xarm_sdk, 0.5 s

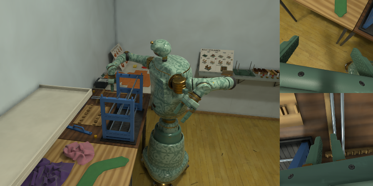R 433 -317 144, -1 0 -100, -40 -92 0, 19. L 243 526 343, 63 0 -78, -18 -97 -15, 110. Base. Camera 819 1394 1004, -32 -83 -46, -94 35 2
right.set_servo_cartesian([432.7, -317.2, 143.7, 179.7, 0.3, -23.5])
right.set_gripper_position(145)
left.set_servo_cartesian([243.1, 526.2, 342.5, -169.2, -37.8, -17.2])
left.set_gripper_position(850)
base.move(0.0, 0.0, 0.0)

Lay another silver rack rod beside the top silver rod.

right.set_servo_cartesian([426.1, -341.1, 52.6, 179.9, -0.1, -28.8])
left.set_servo_cartesian([243.1, 526.2, 342.5, -169.1, -37.8, -17.2])
base.move(0.0, -0.2, 0.0)
